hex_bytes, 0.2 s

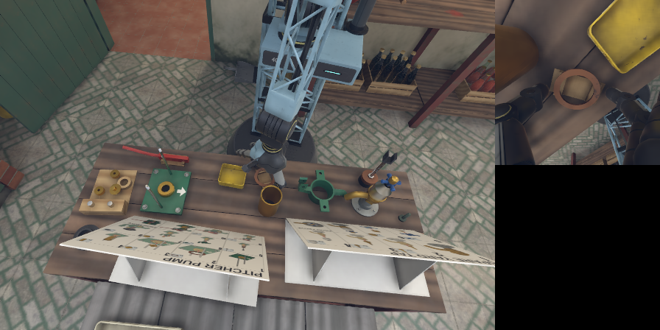R 97 752 408, 0 100 0, -56 0 83, 91, tips 0 -58 175, 30 125 157, 0 56 178, -30 125 157. Base. Camera 780, 4 86 51, 100 -5 0

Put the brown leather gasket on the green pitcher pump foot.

7FE802814800800800693800800800800800800800800800800800800800800800
